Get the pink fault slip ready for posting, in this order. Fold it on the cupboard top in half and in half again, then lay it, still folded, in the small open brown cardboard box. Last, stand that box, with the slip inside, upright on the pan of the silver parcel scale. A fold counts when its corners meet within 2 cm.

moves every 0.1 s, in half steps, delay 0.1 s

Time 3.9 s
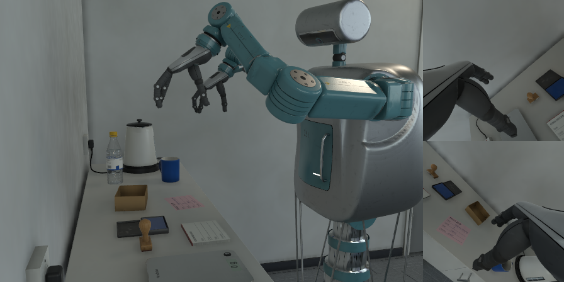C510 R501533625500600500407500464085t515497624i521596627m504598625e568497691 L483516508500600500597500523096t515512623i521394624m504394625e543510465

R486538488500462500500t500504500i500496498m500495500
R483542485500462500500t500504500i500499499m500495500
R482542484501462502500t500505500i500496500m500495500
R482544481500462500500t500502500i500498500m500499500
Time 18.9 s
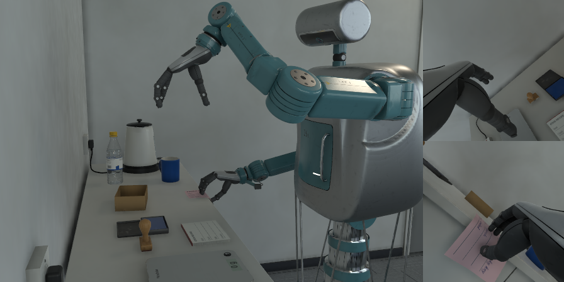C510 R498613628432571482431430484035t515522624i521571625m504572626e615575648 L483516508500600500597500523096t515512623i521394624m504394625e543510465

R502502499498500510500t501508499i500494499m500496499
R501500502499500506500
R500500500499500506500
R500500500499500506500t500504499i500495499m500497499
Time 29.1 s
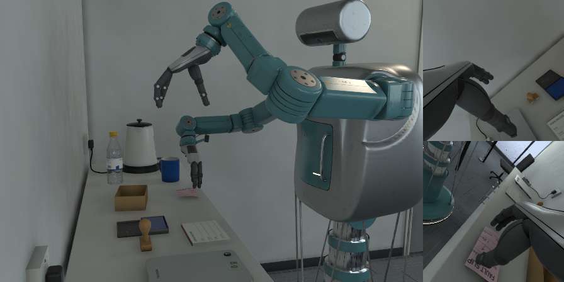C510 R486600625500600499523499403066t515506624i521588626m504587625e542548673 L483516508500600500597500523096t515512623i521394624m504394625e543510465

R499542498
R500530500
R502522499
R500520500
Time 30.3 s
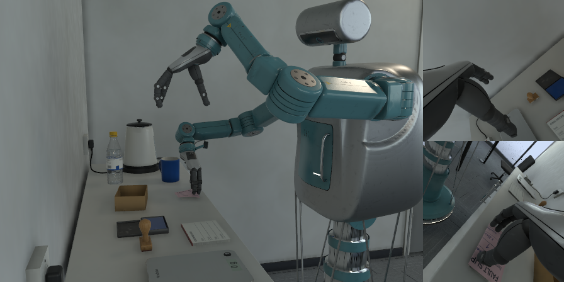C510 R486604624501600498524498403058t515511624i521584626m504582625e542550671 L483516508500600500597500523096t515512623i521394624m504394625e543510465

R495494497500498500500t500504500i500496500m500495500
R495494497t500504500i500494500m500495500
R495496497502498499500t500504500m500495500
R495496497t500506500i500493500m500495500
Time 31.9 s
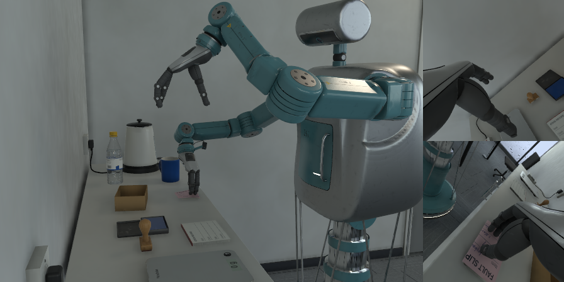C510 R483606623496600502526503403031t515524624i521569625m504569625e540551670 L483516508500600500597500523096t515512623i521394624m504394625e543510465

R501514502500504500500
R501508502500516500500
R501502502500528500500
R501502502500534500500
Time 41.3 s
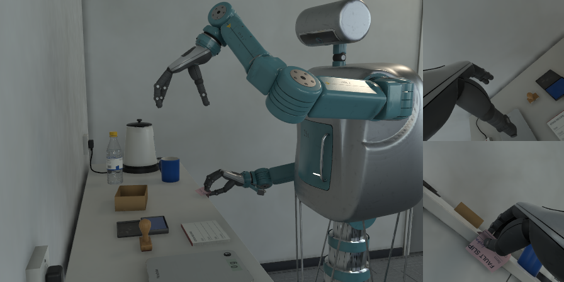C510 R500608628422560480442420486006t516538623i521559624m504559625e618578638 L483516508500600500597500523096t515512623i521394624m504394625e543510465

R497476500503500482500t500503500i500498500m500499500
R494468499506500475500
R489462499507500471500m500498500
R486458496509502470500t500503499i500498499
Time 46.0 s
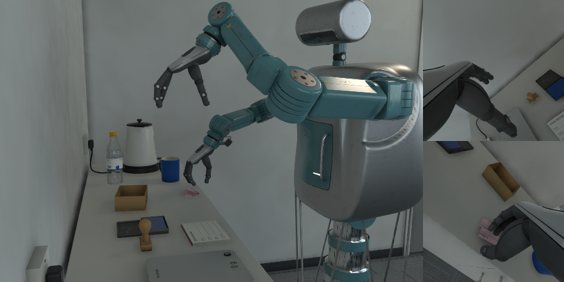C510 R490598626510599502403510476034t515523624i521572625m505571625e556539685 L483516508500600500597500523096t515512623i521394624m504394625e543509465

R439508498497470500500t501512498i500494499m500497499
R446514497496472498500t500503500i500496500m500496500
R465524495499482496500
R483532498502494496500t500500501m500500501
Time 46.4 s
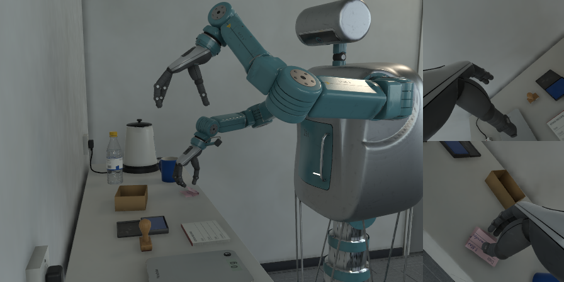C510 R479600625511599502410511459023t515530623i521567625m504569624e551544681 L483516508500600500597500523096t515512623i521394624m504394625e543510465

R497530500500500500500t501508498i500496499m500499499
R500520500498500504500t500499500i500499500m500499500
R501516502499500506500
R501516502499500506500
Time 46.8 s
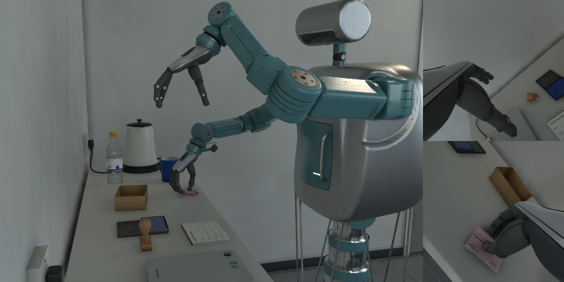C510 R477606625511599502411511456020t516531623i521565625m504567625e551547678 L483516508500600500597500523096t515512623i521394624m504394625e543509465

R500510500498500504500
hold
Rt500502500
Rt501505499i500498500m500499500
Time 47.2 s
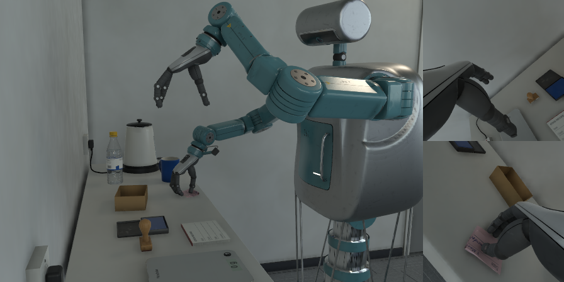C510 R477608625509600501411508456024t515528624i521565625m504566625e551548679 L483516508500600500597500523096t515512623i521394624m504394625e543509465

Rt501507499i500496500
R499502498502500499500t501512497i500492498m500496499
R497502497t501515496i499490497m500494499
R496502498504500499500t501515494i499490496m500493498
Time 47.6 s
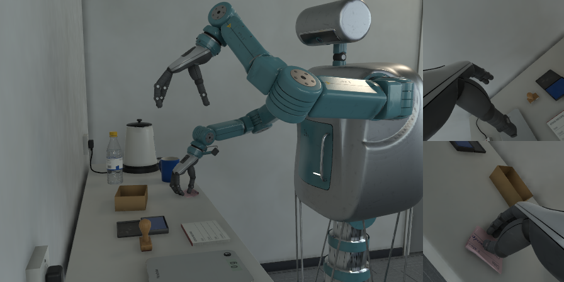C510 R477608625509600502411509456007t516539622i521558623m504563624e551548678 L483516508500600500597500523096t515512623i521394624m504394625e543510465

R495500497504500499500t501513495i499491497m500494498
R495500497m500496499
R496500498503500500500t501506499
Rt501505499i500494499
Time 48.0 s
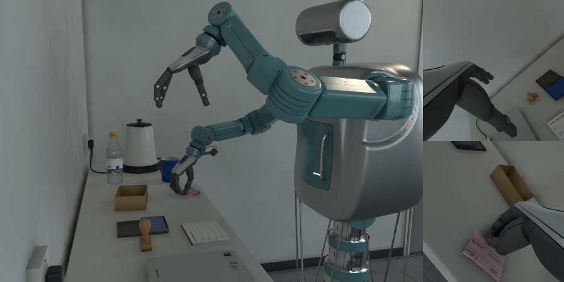C510 R476608624510599504411511456000t516546620i520555623m504557623e550549677 L483516508500600500597500523096t515512623i521394624m504394625e543510465

R499500498502500499500t501503499i500495499
Rt499488504i501505502m500504502
Rt499488504i501505502m500504503
hold
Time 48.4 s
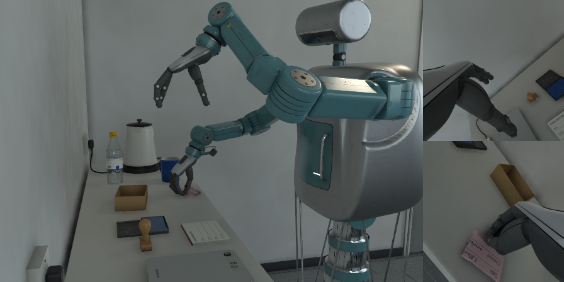C510 R476608624510599505411511456005t515538623i521557624m504559624e549550676 L483516508500600500597500523096t515512623i521394624m504394625e543509465

Ri500505502
hold
R500502500i500504501
R500500500i500505501
R497490500i501505501
R496478498
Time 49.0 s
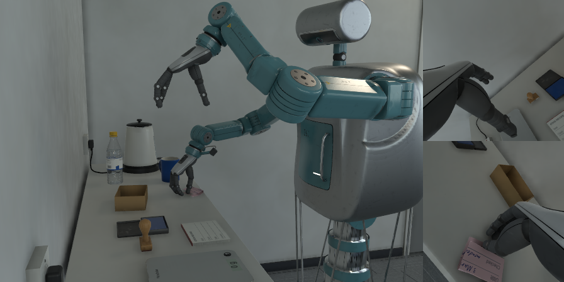C510 R476608624510599505411511456011t515534624i521559625m504560625e549549677 L483516508500600500597500523096t515512623i521394624m504394625e543510465

R495464497i500499500
R495458497
R494470499
Ri500499500
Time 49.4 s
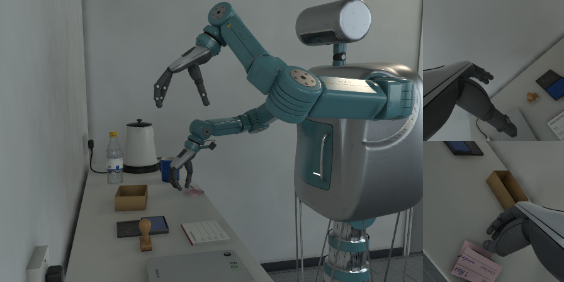C510 R475600623510599505411511456013t515533624i521561626m504560625e548547677 L483516508500600500597500523096t515512623i521394624m504394625e543509465

R500498500
hold
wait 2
R518500516500496500500t500497500i500502500m500503500
R538498531502490499500
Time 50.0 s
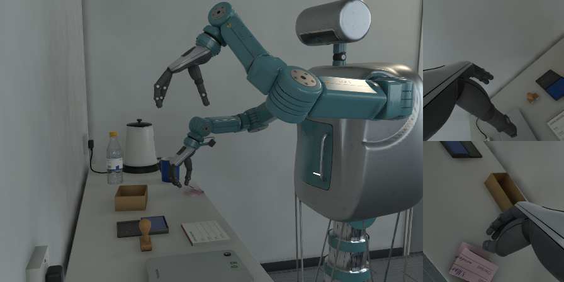C510 R474600623510599505411511456012t515533624i521561626m504560625e548547677 L483516508500600500597500523096t515512623i521394624m504394625e543509465

R548498538500488497500t500495500i500504500m500505500
R547498539500490497500t500498500i500502500m500502500
R546498538500490497500t500495500i500505500m500505500
R542502533500490497500t500498500i500502500m500502500
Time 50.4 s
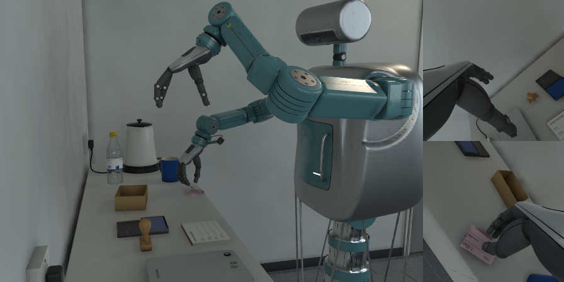C510 R484599631511599507414513450020t515529624i521564626m504565625e554536685 L483516508500600500597500523096t515512623i521394624m504394625e543510465

R529518523t500493500i500506500m500506500
R514532512500498500500i500505500
R504532505
R498524501
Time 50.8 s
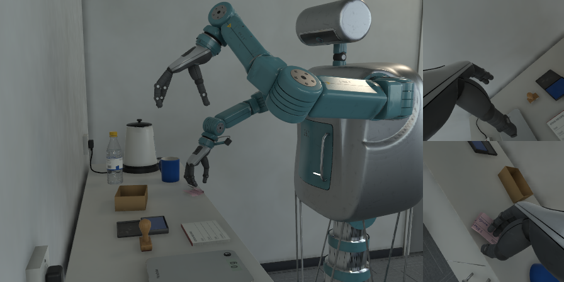C510 R490602636511599507417513446031t515524624i521569626m504570625e558528689 L483516508500600500597500523096t515512623i521394624m504394625e543510465

R499520498
R497516497
R495510497
R492504496
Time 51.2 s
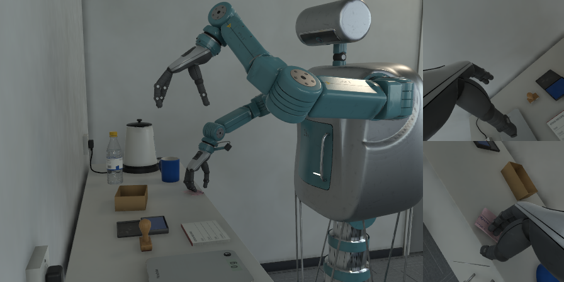C510 R490607636511599507417513446034t515522624i521571626m504571625e558532688 L483516508500600500597500523096t515512623i521394624m504394625e543510465

R491502495i500501500
R491502495m500502500
R491502495
R491502495
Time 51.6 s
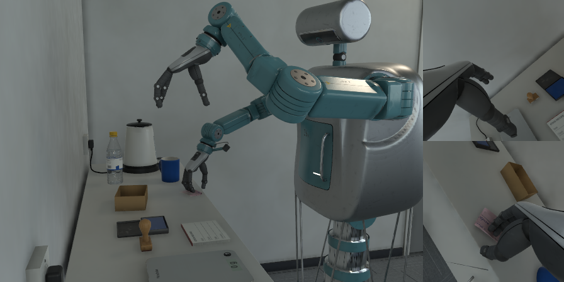C510 R488607635511599507417513446033t515522624i521570625m504570625e557534687 L483516508500600500597500523096t515512623i521394624m504394625e543510465

Ri500502500m500502501
R499502498
hold
Rm499502501
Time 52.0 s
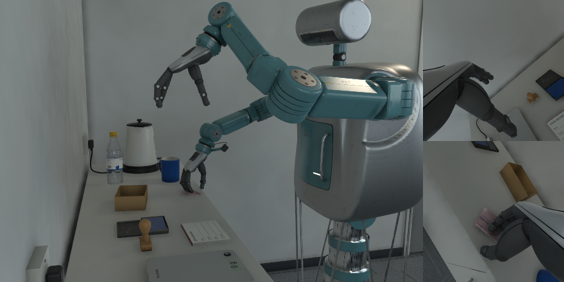C510 R487607634511599507417513446034t515522624i521571625m504571625e556536686 L483516508500600500597500523096t515512623i521394624m504394625e543510465

R500500500
R501484502
R501466502t500501500
R495456497500498500500i500499500m501499500
R484460490498498504500t500502500i500497500m501497499
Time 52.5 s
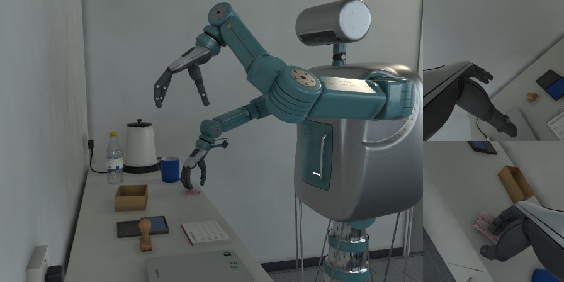C510 R487602634511599507417513446035t515522624i521572625m503573626e556534687 L483516508500600500597500523096t515512623i521394624m504394625e543510465

R462482474493496508500t501503500i500498500m501498499
R446502464490494513500t501507499i500496499m500497499e476550473
R459508474t500501500i500499500m500499500
R484502490498498504500t500504499i500497499m500498500
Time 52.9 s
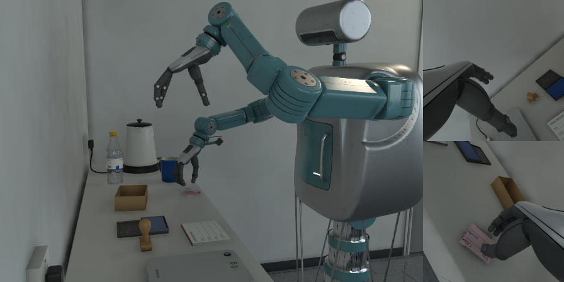C510 R477600628504600503418505443027t516527624i521568625m504569625e552540683 L483516508500600500597500523096t515512623i521394624m504394625e543510465

R499500498t500497501i500501501m500500501
hold
hold
hold
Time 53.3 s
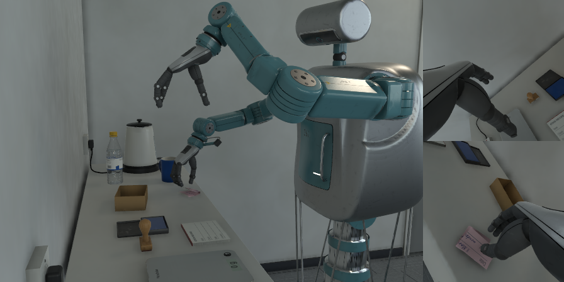C510 R477600628504600503418504442030t515525625i521569626m504569626e552540683 L483516508500600500597500523096t515512623i521394624m504394625e543509465

R500510500500498500500
R497520500500496500500
R496524498500496500500
R496522498500496500500
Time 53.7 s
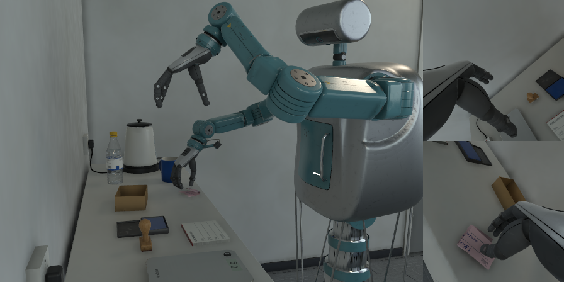C510 R477603628504600503420505441030t515524625i521569626m504569626e552542682 L483516508500600500597500523096t515512623i521394624m504394625e543510465

R499520498
R500518500498500501500
R500518500500500503500
R500518500
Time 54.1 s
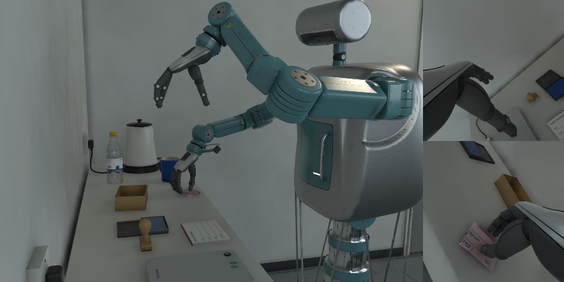C510 R476607628503600502420504440030t515524625i521569626m504569626e552544681 L483516508500600500597500523096t515512623i521394624m504394625e543509465

R500512500
hold
hold
R500506500t500501500i500500499m500499500
R497506500t500502500i500499500
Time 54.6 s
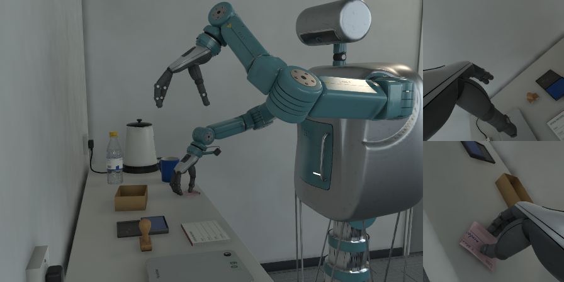C510 R476608627502600502420503440030t515524625i521569625m504569626e552545681 L483516508500600500597500523096t515512623i521394624m504394625e543509465

R497506500500500497500i500499500m500498500
R497504500t500503500
R497504497503500497500t500505499m500499500
R497504497t500509498i500497499m500498499
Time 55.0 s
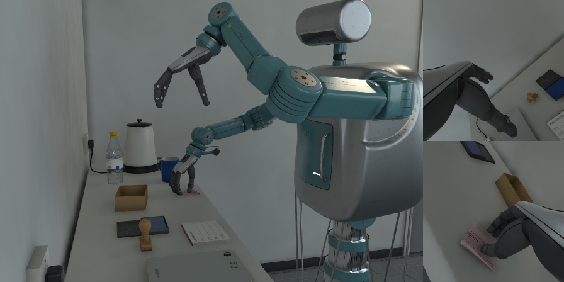C510 R476608627503600502420504440026t515526625i521566625m504566625e552545680 L483516508500600500597500523096t515512623i521394624m504394625e543510465

R497504497t500511497i500496499m500497499
R496504498500500497500
Rt500504499
hold
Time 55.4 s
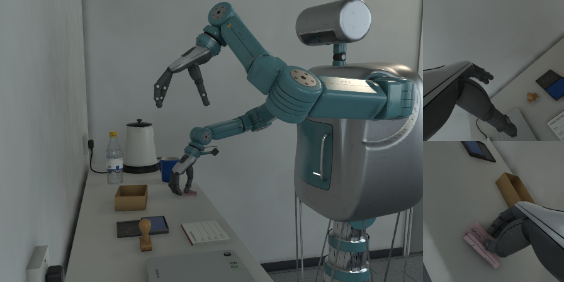C510 R475608626504600503420505440012t516537622i521563624m504564624e550546679 L483516508500600500597500523096t515512623i521394624m504394625e543510465

Rt500499501
Rt500498501i500501501
R501500502t500496501i500502501m500500501
R500484500
R495468497t500492502i500503501m500502501
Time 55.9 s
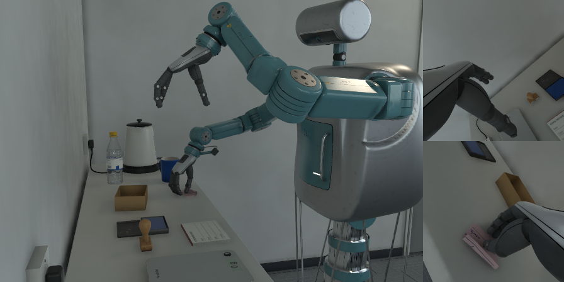C510 R475607626504600503420505440016t515533623i521564625m504564625e550546679 L483516508500600500597500523096t515512623i521394624m504394625e543510465

R488454492t500494501
R486450488t500496501
R491468492
hold
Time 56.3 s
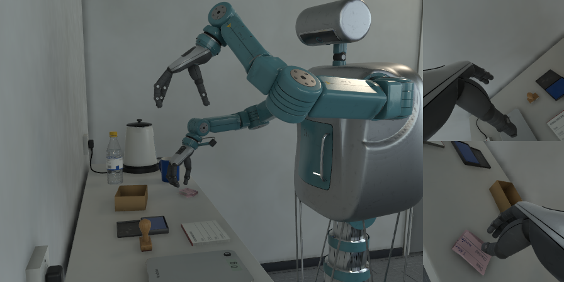C510 R473598625504600503420505440023t515528624i521565625m504565625e549544679 L483516508500600500597500523096t515512623i521394624m504394625e543509465

hold
hold
R501506507500494500500t500498500i500502500m500502500
R503512513498488501500
R503514516498486501500t500496500i500504500m500505500
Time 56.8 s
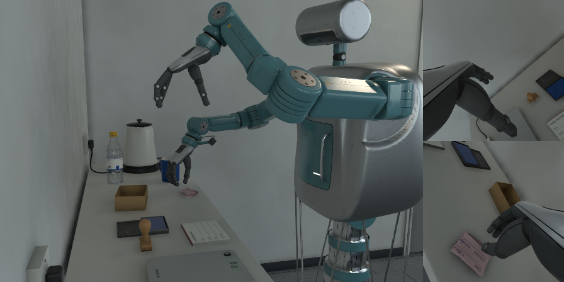C510 R473599625504600503422505437024t515527625i521566625m504566625e549544679 L483516508500600500597500523096t515512623i521394624m504394625e543509465

R503514516498486501500t500498500i500502500m500502500
R504514515498486501500t500495500i500505500m500505500
R504514515501488502500
R502518512501492502500
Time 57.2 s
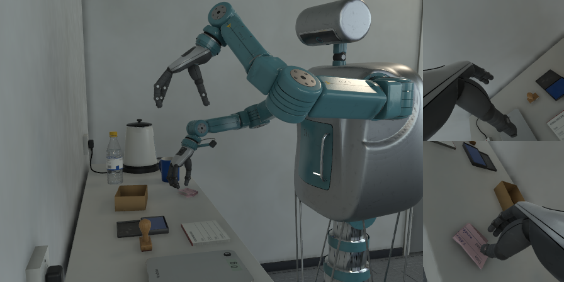C510 R473602629503600503429504429033t515523625i521571625m504571625e550543680 L483516508500600500597500523096t515512623i521394624m504394625e543510465

R501524504
R502524499
R500518500
R500514500
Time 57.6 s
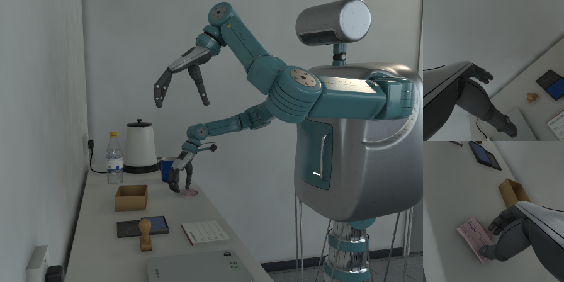C510 R474607630502600503431504428037t515521625i521573625m504573625e550545679 L483516508500600500597500523096t515512623i521394624m504394625e543510465

R500512500498500501500
R500508500
hold
Ri500501500
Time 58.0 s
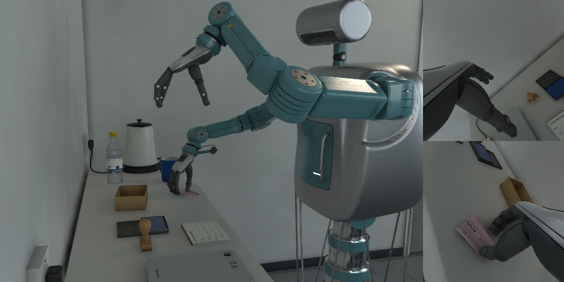C510 R474608630502600502431503428037t515521625i521572625m504572625e550546679 L483516508500600500597500523096t515512623i521394624m504394625e543509465

hold
Rt500501500i500500501m500499500
R499504498
R497504497t500503500i500499500m500498500
R497506497502500499500t500505499i500498499
R497506497t501509498i500496499m500497499
R497504497t501512498i500494499m500497499
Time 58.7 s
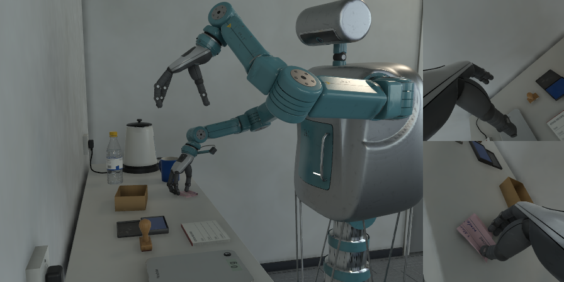C510 R473608629502600503431503428030t515525624i521569625m504570625e549546678 L483516508500600500597500523096t515512623i521394624m504394625e543510465

R497504497
R497504497m500498500
R497504497500500497500t500504499i500497499m500497500
Rt500502500i500498500
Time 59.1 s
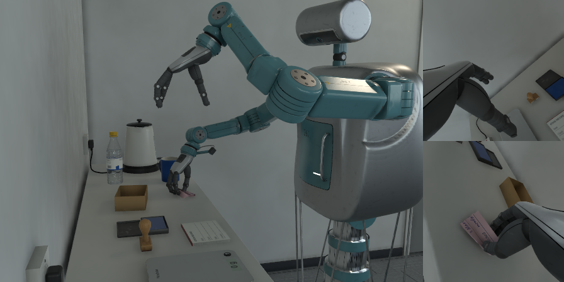C510 R472608628502600503431503428019t516532623i521564624m504567624e549547678 L483516508500600500597500523096t515512623i521394624m504394625e543510465

Rt500500501i500500501
R500502500t500498501
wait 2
Rt500498501m500500501
R500502500
R497492497498500504500t500497501i500503501m500501501
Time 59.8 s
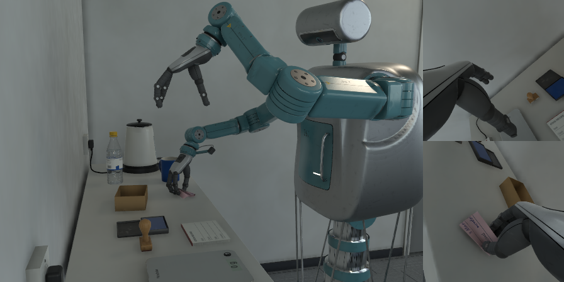C510 R472608628503600503431504428018t515531624i521563625m504565625e548547677 L483516508500600500597500523096t515512623i521394624m504394625e543510465

R496480495495502507500t500496500i500504500m500502500
R504462499498504501500t500493500i500507500m500505500
R515454506505506493500m500505500
R533462512507510492500
